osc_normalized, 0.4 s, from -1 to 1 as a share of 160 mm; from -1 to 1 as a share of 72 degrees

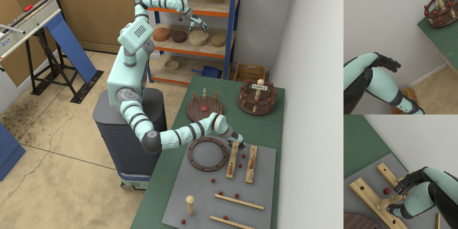R 605 -357 972, 0 0 -100, 99 -13 0, 26, tips 13 20 104, 20 58 106, 6 59 105. L 401 369 1147, 0 0 -100, -100 0 0, 81, tips 13 10 103, 18 -89 104, 3 -90 105. Base. Camera 452 -1070 2014, -12 65 -75, 99 10 -8

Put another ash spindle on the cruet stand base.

[0.003, 0.003, -0.236, 0.000, 0.000, 0.000, 0.36, 0.000, 0.000, 0.000, 0.000, 0.000, 0.000, 0.000, 0.000, 0.000, 0.000, 0.000, 0.000, 0.000, 0.000, 0.000, -1.00, 0.000, 0.000, 0.000, 0.000, 0.000, 0.000, 0.000, 0.000, 0.000, 0.000, 0.000, 0.000]
